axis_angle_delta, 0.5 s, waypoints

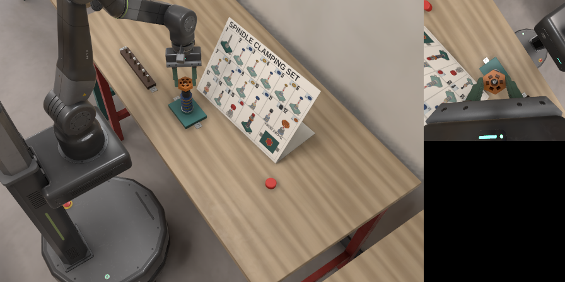R 431 -59 1022, -13 -22 -97, -86 51 0, 47. Base. Camera -72 -977 2249, 30 46 -83, 83 -55 0

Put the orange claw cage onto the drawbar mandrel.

position: 0.2 0.3 -3.0; rotation: -0.38 0.92 0.04 0.2; gripper: 6.4
base: 0.0 0.0 0.0
